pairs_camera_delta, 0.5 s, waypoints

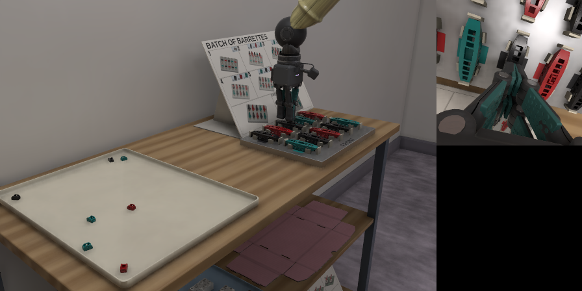R 199 -93 1227, 0 93 36, -65 27 -71, 0. Base. Camera 411, -1 -93 -35

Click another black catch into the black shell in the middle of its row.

position x=+0 y=+8 z=+3 rotation rx=+0.1 ry=+0.0 rz=+0.0 | base forward=+0 left=+0 turn_left=+0.0
